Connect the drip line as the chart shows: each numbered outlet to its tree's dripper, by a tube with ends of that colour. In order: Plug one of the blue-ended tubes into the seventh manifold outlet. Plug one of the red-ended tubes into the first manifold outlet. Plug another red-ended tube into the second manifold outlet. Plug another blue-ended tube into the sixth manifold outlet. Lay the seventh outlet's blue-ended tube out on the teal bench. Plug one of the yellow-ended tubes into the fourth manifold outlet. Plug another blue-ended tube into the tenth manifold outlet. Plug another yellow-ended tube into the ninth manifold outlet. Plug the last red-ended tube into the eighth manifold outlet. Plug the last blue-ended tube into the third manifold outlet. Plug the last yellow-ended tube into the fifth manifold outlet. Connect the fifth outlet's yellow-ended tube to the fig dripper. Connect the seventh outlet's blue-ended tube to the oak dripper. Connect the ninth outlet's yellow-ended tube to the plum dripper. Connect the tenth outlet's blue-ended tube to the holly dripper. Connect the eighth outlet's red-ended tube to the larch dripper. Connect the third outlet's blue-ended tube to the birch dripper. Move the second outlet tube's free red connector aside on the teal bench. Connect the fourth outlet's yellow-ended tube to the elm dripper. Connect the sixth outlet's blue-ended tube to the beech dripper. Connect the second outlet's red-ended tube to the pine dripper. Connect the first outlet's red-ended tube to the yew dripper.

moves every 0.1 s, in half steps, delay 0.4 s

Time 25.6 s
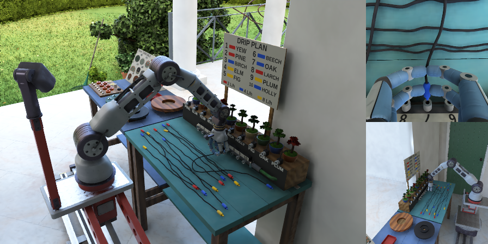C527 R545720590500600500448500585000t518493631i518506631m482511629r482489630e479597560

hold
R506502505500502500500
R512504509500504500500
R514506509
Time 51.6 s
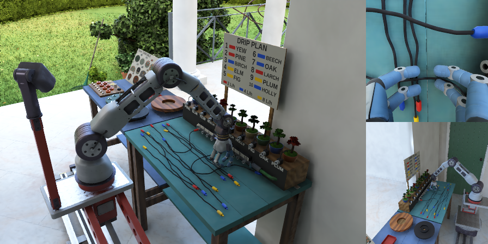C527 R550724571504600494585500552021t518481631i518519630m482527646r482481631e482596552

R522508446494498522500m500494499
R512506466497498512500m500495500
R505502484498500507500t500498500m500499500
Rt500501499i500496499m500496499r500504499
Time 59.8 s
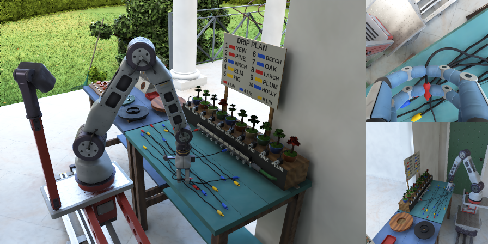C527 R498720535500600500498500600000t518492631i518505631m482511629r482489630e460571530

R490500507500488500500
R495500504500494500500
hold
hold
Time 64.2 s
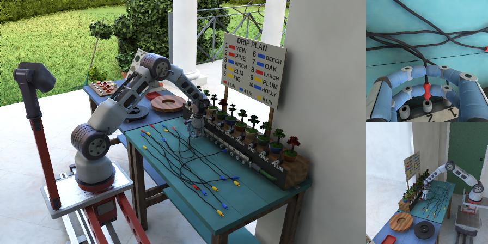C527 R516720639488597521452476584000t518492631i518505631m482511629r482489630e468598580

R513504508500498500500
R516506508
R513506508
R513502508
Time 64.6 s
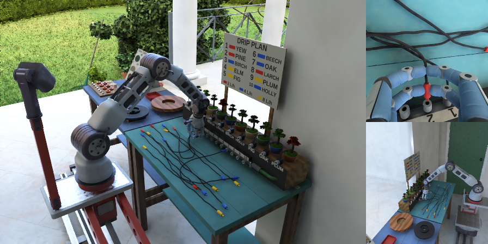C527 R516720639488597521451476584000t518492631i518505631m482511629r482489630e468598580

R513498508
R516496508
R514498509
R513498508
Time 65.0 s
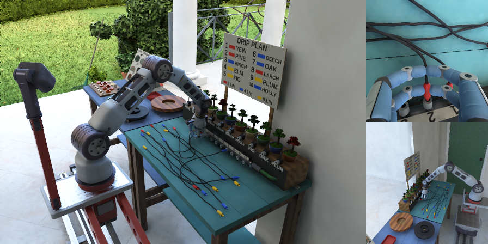C527 R519721640487597521451476584000t518492631i518505631m482511629r482489630e470601581

hold
hold
hold
R502498499
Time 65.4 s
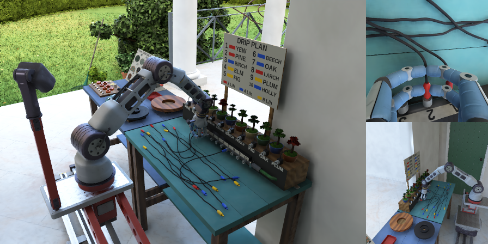C527 R521721641487597520451476584000t518492631i518505631m482511629r482489630e471603581

R499498498
hold
R499498498i500476481
hold
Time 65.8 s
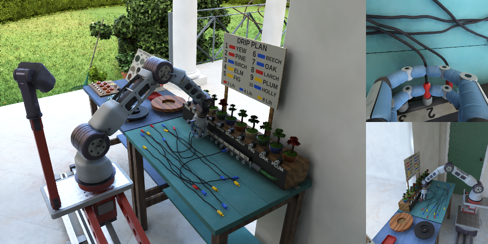C527 R521721642487597521451476584000t518492631i518505631m482511629r482489630e471603581

hold
Rt500514489i500479483m500481487r500520486
Rt500505495i500492492m500491494r500510493
Rt500494499i500507498m500503500r500497499
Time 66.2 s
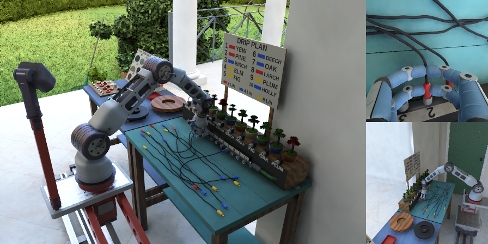C527 R521721641487597521451476584000t518492631i518505631m482511629r482489630e471603581

Rt500490500i500513499m500508501r500493500
Rt500489501i500514501m500509502r500492501
Rt500493501i500509502
Rt500498500m500502500
Rr500499500
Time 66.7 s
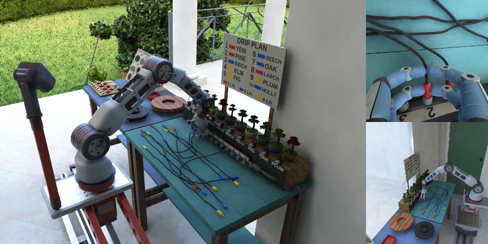C527 R521721641487597521451476584002t518489630i518508629m482512629r482488630e471603581

R497494500m500499500
R496482498r500501500
R494466489500504500500
R494448475500508500500
R500452456500518500500i500499500
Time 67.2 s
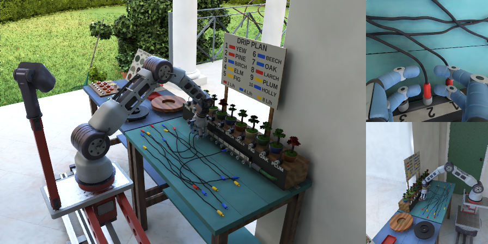C527 R521721641487597521451476584022t518481631i518519631m482519630r482481631e471602581

R511478440500528500500
R518500430498534501500
R520506426498536501500
R520506426499538498500
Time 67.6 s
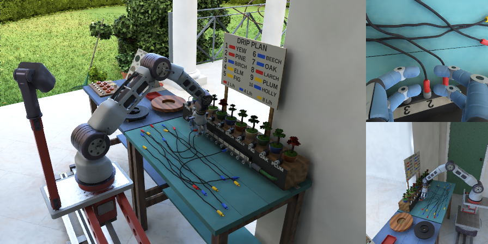C527 R520714639488597521453476585022t518481631i518519631m482519631r482482631e468597578

R520506426499538498500
R520506426498538501500
R520506426498536501500
R520506426499536498500
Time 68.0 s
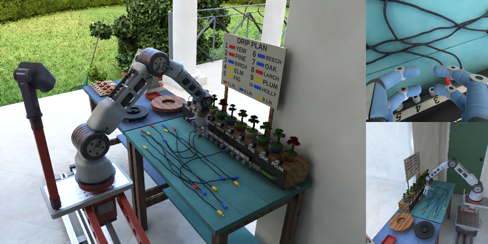C527 R523712625493597523474476594021t518481631i518518631m482519631r482482631e468590569

R520506426499536498500
R520506426498536501500
R518508427498538501500
R518506427497538500500
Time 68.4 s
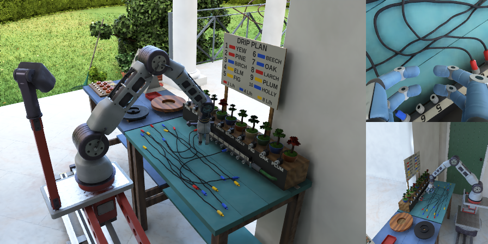C527 R527713609499597523501477597021t518481631i518518631m482519631r482482631e468586561

R521506427499536498500
R521506427500536500500
R520506426498538501500
R518506427498538501500
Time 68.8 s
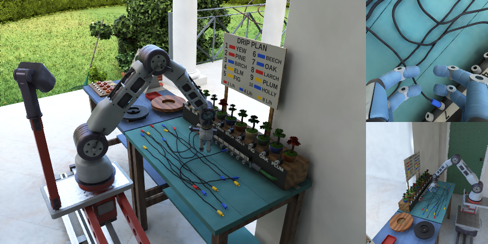C527 R531715593506597522527477593021t518481631i518518631m482519631r482482631e469583554

R519508429497536500500
R521508427497536500500
R520506426500536500500
R519506429500536500500
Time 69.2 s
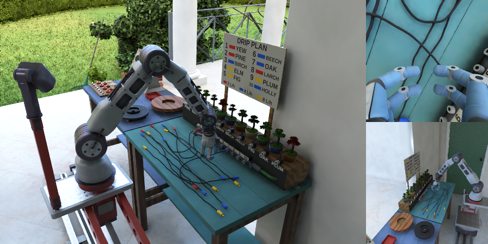C527 R535716577511598519552478583021t518481631i518518631m482519631r482482631e471582547

R517506435498534501500
R515506449498526501500
R511502464500518500500
R506502481499510498500
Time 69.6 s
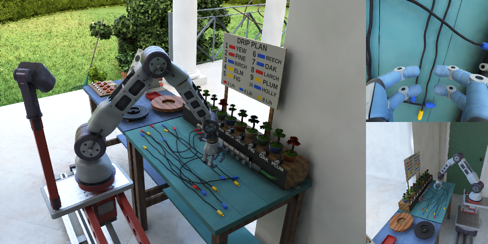C527 R539717562516598515572479566021t518481631i518518631m482519631r482482631e472582540

R501500492
hold
hold
hold
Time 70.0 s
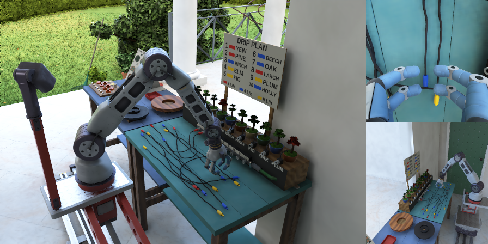C527 R543718550518598511584479550021t518481631i518518631m482519631r482482631e474582535

R501510502
R502522503
R505534504
R505540504
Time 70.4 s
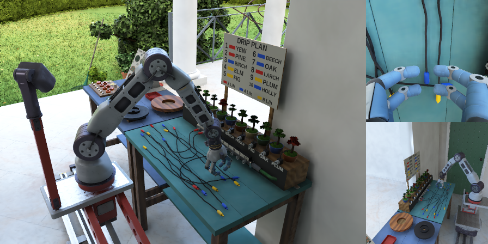C527 R543718549518598510585479549021t518481631i518518631m482519631r482482631e474582535

R504538505501502502500
R502528503
R503514500
hold
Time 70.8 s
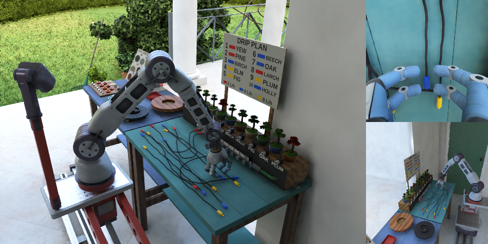C527 R544723550518598510584479549021t518481631i518518631m482519631r482482631e476585535

Rr500499501
Rt500500501
Rr500498501
hold
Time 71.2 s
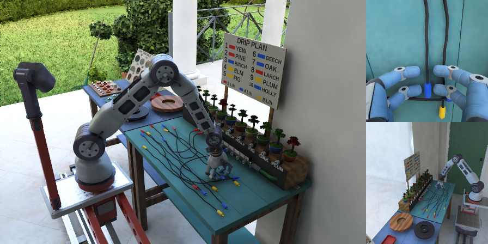C527 R544728550517598511585480548021t518482630i518518631m482519631r482482630e480589536

Rt500501501i500498500m500498500r500500501
Rt500504501i500495500m500495500r500504501
Rt500504501i500495500m500495500
Rt500504501i500495500m500495500r500504501
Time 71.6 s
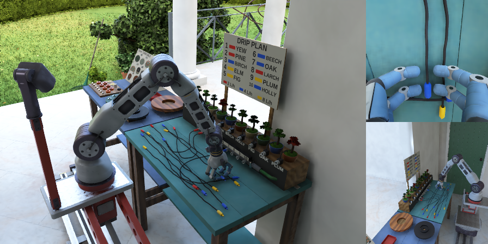C527 R544728550517598511585480548020t518482630i518518631m482519631r482482630e480589536

Rt500503501i500495500m500495500r500505501
Rt500503500i500495500m500495500r500505500
Rt500503500i500494500m500500499r500501500
Rt500504500i500494500r500499500
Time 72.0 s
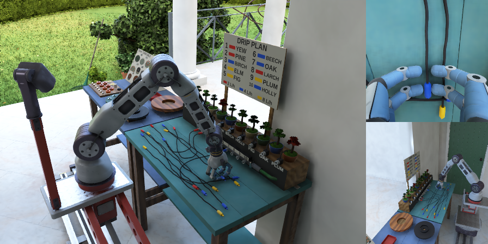C527 R544728550517598511585480548013t518485630i518514631m482514631r482486630e480589536

Rt500504500i500494499m500500499
Rt500504500i500494499
R498504501t500505499i500494499
Rt500500499i500498498r500501500
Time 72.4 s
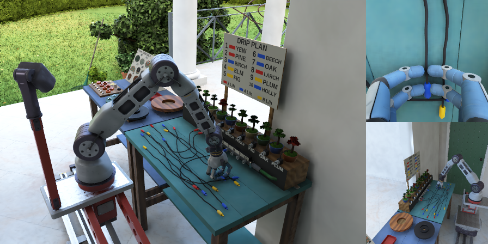C527 R544728550518598510585480548003t518489631i518508631m482513631r482488631e480589536

R498502501t500504497i500493495m500494497r500506497
R497492500i500492495
R496478498500498500500
R494460495498492501500r500505498
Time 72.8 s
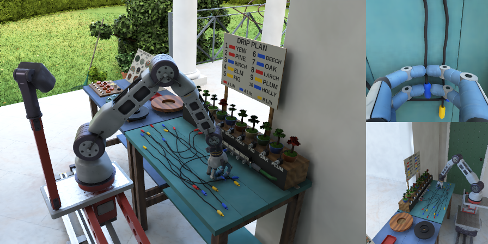C527 R544728550518598511585479548000t518491631i518506632m482513630r482487630e480589536

R492452493497482502500i500492495m500495497r500506497
R495462496496474505500t500505497i500491495m500494497
R497478500495468506500t500506496i500490494m500493496r500507496
R500488500493464508500m500492496r500508496
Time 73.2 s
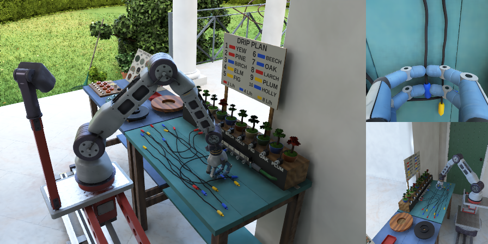C527 R543725550517598511584480550000t518491631i518506631m482511630r482488630e479587536

R500488500493464508500t500507496i500489493m500491496r500509496
R499488498493464508500t500507495i500488492m500491495r500510495
R499488498494464505500t500508495i500487492m500490495
R500488500494464505500i500486491m500489494r500511494
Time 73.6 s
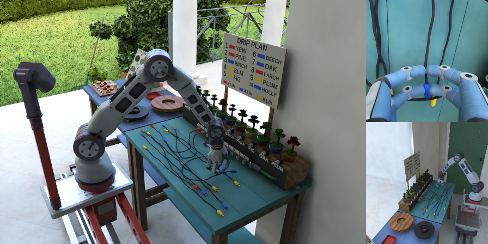C527 R542718549512599510573484566000t518491631i518506631m482511630r482489630e475583535

R500488500492464503500t500509494m500488493r500512493
R498488501491464504500t500510494i500485490r500513493
R498488501491464504500t500510493i500484489m500487492r500514492
R498488504492464503500t500511493i500483489m500486492
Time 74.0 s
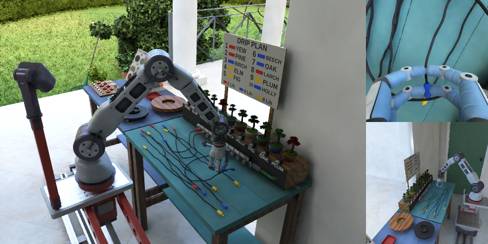C527 R542715549505600508554491584000t518491631i518506631m482511630r482489630e475584535

R497488510491464502500i500482488m500485491r500515491
R496486525488464501500t500512492i500482487m500484490r500516490
R496484538488464501500i500481487r500517490
R494484546488466501500t500513491i500480486m500483489r500518489
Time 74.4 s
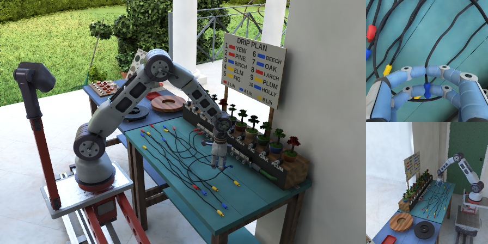C527 R542713549500600503529497596000t518491631i518505631m482511630r482489630e475584536

R491484549487466499500i500480485m500482488
R491484552489466498500t500514490i500479484m500481488r500519488
R492484553489464498500m500481487r500520487
R491490559489464498500t500515489i500478483m500480487
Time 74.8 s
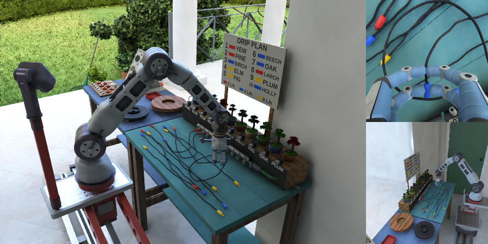C527 R541710555500600495503505600000t518491631i518505631m482511630r482489630e474583541

R488496568488466497500i500477482m500479486r500521486
R486508582489468496500t500516488m500479485r500522485
R484520593492470496500i500476481m500478485
R485532598493476498500i500475480m500477484r500523484
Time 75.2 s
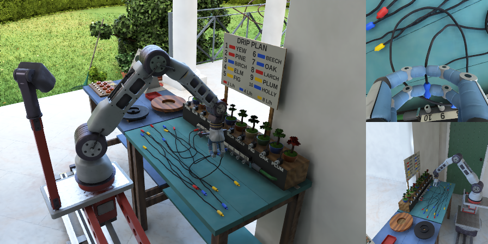C527 R539706566503599487477514596000t519492631i518505631m482511630r482489630e471582548

R487540594493482498500
R500544577496488498500
R515542554499492498500
R521534532
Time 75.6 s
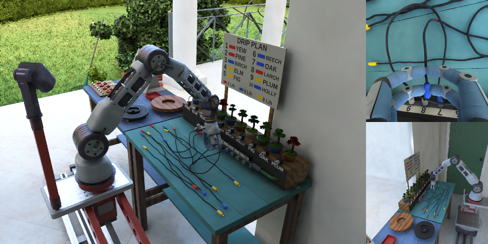C527 R537709583509598481457521588000t519492631i518505631m482511630r482489630e468585559

R519524519
R510512507
R504504502502500499500
hold
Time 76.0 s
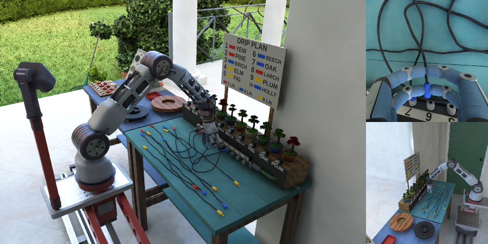C527 R538718598512597479450524583000t519492631i518505631m482511630r482489630e471594571

hold
hold
hold
hold
